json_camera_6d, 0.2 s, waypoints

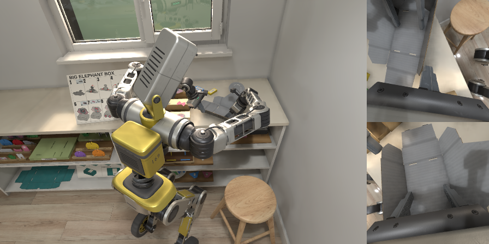R 280 -56 1391, -39 44 81, 57 -58 59, 76. L 117 -69 1369, 48 65 59, -53 75 -39, 0. Base. Camera 923, -5 -74 -67
{"right": {"position": [0.280, -0.056, 1.391], "rotation": [-0.724, -0.689, 0.024, 0.568, -0.577, 0.587], "gripper": 0.076}, "left": {"position": [0.117, -0.069, 1.369], "rotation": [0.696, 0.123, -0.707, -0.533, 0.749, -0.394], "gripper": 0.000}, "base": [0.000, 0.000, 0.000]}

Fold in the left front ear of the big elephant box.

{"right": {"position": [0.281, -0.052, 1.395], "rotation": [-0.725, -0.688, 0.028, 0.569, -0.576, 0.587], "gripper": 0.076}, "left": {"position": [0.118, -0.069, 1.370], "rotation": [0.696, 0.124, -0.707, -0.536, 0.746, -0.396], "gripper": 0.000}, "base": [0.000, 0.000, 0.000]}
